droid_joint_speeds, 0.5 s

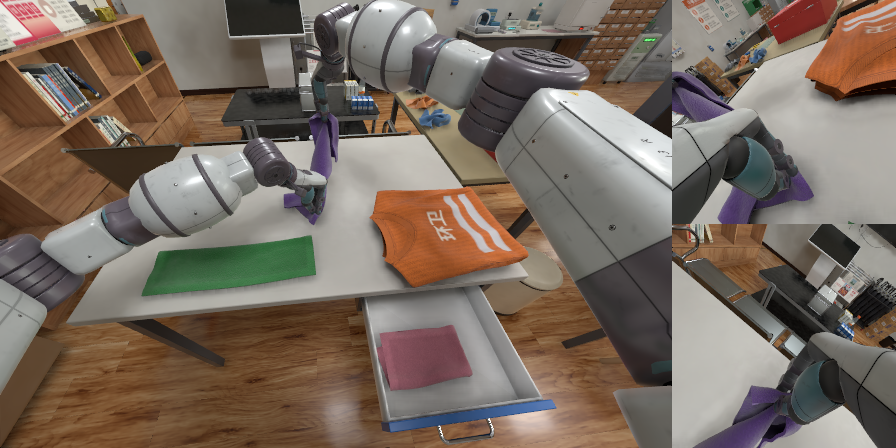R joints 122 15 -86 50 76 -68 27, 1011 -41 1016, -13 -2 -99, 98 17 -13, 0, tips 22 48 154, 29 67 154, 5 66 155. L joints 92 38 -71 104 57 -62 22, 743 11 839, -1 0 -100, -73 68 1, 0, tips 19 -52 152, 35 -59 154, 6 -60 153. Torso joints 401. Base. Head -6 49. Camera 226 -7 1349, 66 -6 -75, -10 -100 0

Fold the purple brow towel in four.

[0.00, 0.00, 0.00, -0.01, 0.00, 0.00, 0.00, 1.00, 0.000, 0.000, 0.000, 0.000, 0.000, 0.000, 0.000, 0.000, 0.000, 0.01, 0.02, -0.02, 0.02, -0.02, 0.01, 0.04, 1.00, 0.000, 0.000, 0.000, 0.000, 0.000, 0.000, 0.000, 0.000, 0.000, 0.000, 0.000, 0.000, 0.000, 0.00, 0.00]
